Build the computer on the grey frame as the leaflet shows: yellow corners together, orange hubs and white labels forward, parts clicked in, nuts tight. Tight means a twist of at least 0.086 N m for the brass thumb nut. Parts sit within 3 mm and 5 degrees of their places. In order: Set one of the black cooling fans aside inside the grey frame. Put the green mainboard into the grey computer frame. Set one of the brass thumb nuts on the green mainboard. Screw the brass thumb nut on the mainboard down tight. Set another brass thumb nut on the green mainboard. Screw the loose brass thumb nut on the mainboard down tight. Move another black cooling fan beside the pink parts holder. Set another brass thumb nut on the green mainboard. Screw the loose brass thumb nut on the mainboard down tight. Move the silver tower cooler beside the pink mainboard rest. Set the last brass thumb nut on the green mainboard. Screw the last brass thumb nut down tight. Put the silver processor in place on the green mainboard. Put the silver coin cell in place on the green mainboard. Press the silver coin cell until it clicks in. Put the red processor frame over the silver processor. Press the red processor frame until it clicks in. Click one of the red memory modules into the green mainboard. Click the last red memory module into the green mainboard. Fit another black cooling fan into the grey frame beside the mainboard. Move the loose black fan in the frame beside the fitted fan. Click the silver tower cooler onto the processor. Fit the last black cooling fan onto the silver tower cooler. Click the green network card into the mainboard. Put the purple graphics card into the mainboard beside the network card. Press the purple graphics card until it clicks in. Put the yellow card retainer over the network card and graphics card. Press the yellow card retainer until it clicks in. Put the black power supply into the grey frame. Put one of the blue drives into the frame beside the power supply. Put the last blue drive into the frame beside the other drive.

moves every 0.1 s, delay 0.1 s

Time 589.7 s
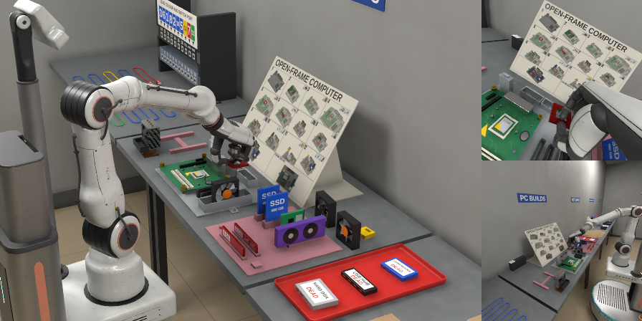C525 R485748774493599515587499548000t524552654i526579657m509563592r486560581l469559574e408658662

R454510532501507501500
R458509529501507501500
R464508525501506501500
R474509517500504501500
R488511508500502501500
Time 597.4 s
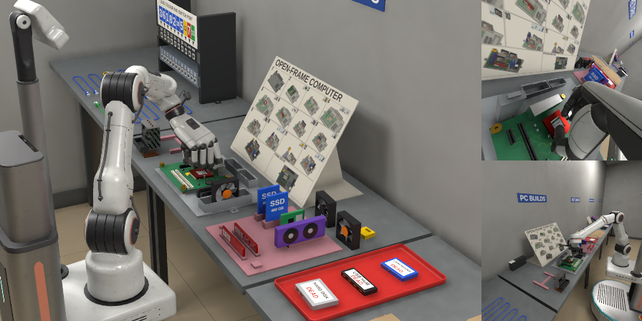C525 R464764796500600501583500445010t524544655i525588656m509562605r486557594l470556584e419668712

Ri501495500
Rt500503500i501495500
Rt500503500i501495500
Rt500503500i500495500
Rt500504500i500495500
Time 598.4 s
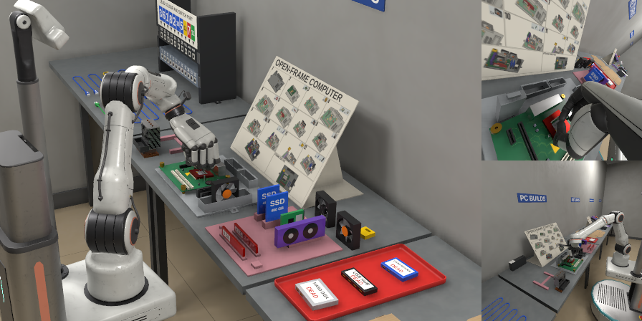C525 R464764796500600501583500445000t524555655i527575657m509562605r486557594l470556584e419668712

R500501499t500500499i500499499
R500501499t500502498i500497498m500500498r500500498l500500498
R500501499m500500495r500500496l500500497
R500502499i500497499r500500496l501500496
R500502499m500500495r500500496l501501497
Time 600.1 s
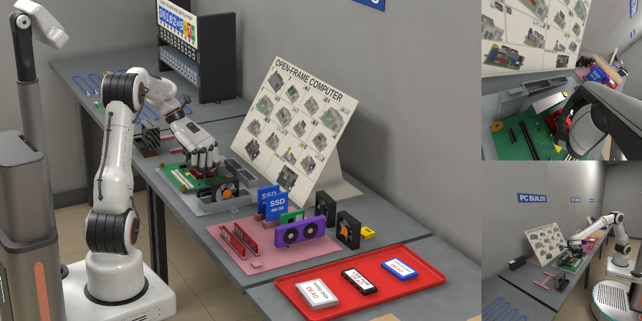C525 R464767796500600501583500445000t524556654i527574656m509562597r486558587l469557578e419668713

hold
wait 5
R500499498500499500500
R499498498
R497498498
R497499498
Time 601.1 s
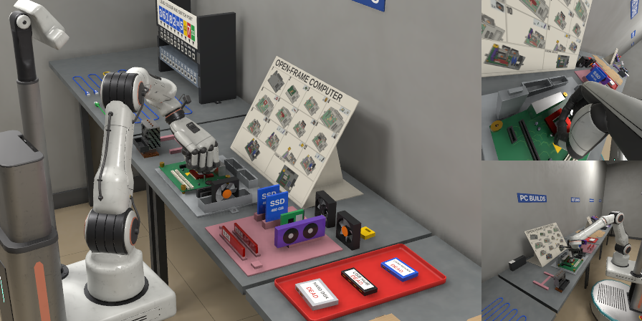C525 R464767796500600501584500446000t524556654i527574656m509562597r486558587l469557578e419668712

R497500497
R497499497
R497499498
R497499498
R497499497
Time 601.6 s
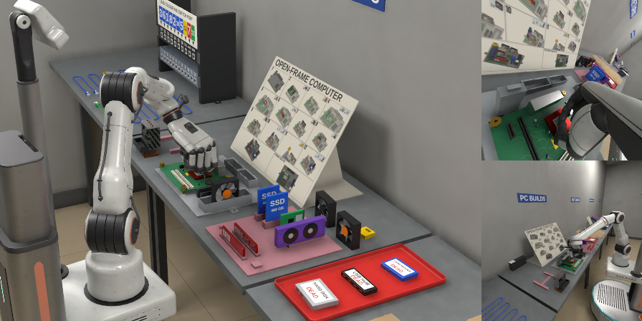C525 R462767795500600501584500446000t524556654i527574656m509562597r486558587l469557578e419668712

R497499497
R497499497
R497499498
R497499498
R497499498
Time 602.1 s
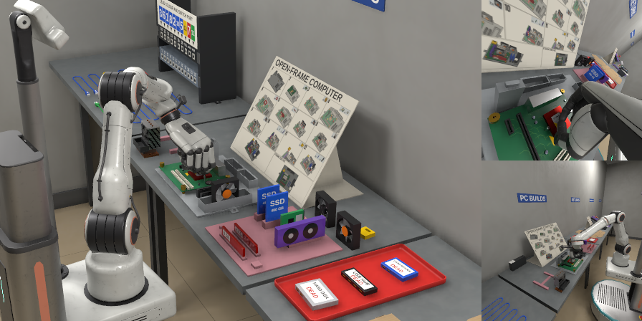C525 R461767794500600501584500446000t524556654i527574656m509562597r486558587l469557578e418667711

R497499497
hold
hold
R500497499
R500494499
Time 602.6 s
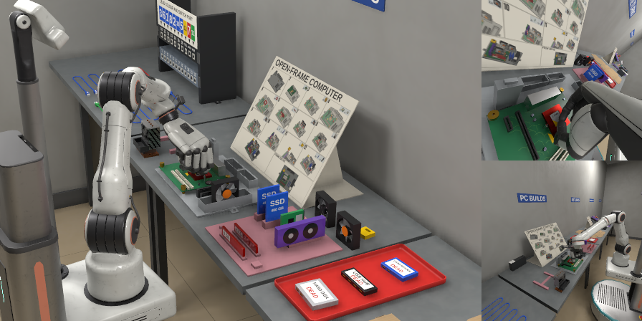C525 R460767794500600501584500446000t524556654i527574656m509562597r486558587l469557578e418667710

R501493499
R501494499
R501496499
hold
hold
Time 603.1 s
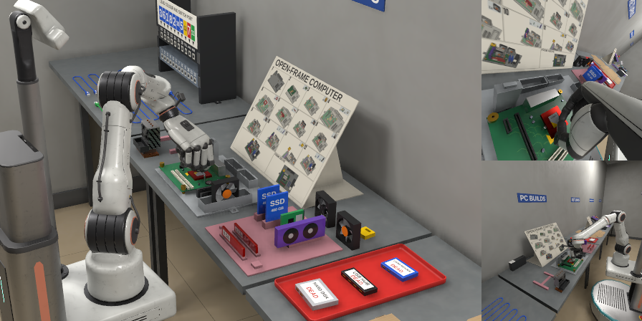C525 R460764794500600501584500446000t524556654i527574656m509562597r486558587l469557578e418667709

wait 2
R503499500
R506499501t500497500i499504500m500500502r500500501l501500501
R508499501t500488502i498515501m500499505r500500503l500500502
R507500501t500482501i497521500m499500508r500501505
Rt500484502i498517500l500500502
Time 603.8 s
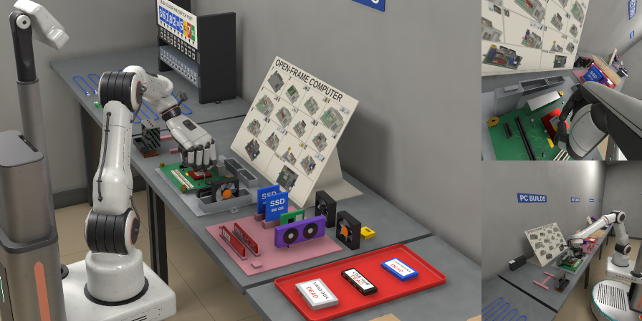C525 R462764794500600501584500446000t524552654i526580657m509562599r486558588l470557579e419667710

R500499499500500500500t500491501r500500503l500500502
R500498499t500497499m500500501l500500502
Rr500499502l500500502
hold
Rl501499501
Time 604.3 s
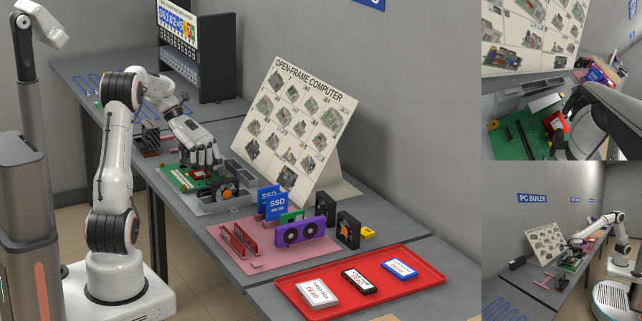C525 R463764795500600501584500446022t524536654i524597657m509562605r486558593l469557583e419667711

Rl501499501
Rl501499501
hold
hold
R500502499
R500504499
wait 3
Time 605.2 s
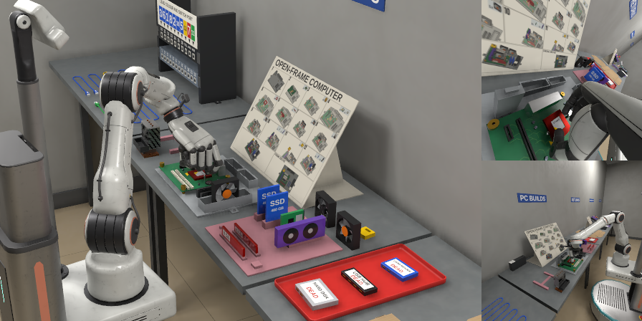C525 R463765795500600501584500446022t524536654i524597657m509562605r486558594l470556584e419667711

R500500499
R500503499
R500505499
R500505499
R499505498
R499507498
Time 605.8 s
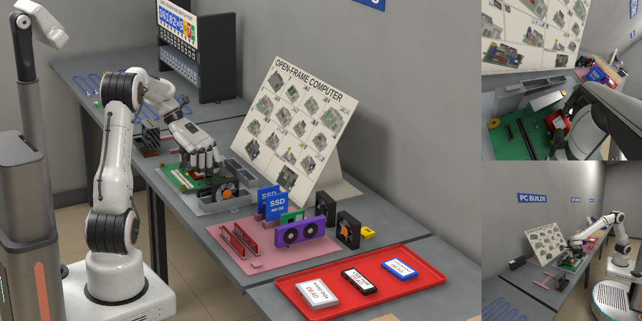C525 R463767795500600501584500446021t524536654i524596656m509562605r486558594l470556584e419668712

R499508498
R499510498t500500501
R499512498
R499514497i500501503
R499516498t500501501i499502502
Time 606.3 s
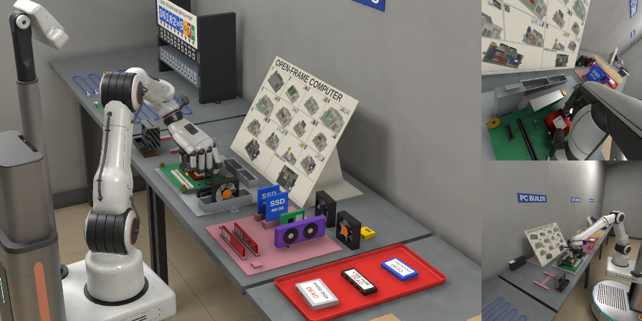C525 R463768795501600502584500445022t524536653i524597654m509562605r486558594l470556584e419668712

R501500500500500500500t500503500i500499501m500500499r500500498l500500499
Rt500506500i500496501m500500495r500500496l501500496
Rt501507499i501494499r500500496
Ri501494499m500500495r500500496l501501496
R499500499m500500496r500500496l501501496
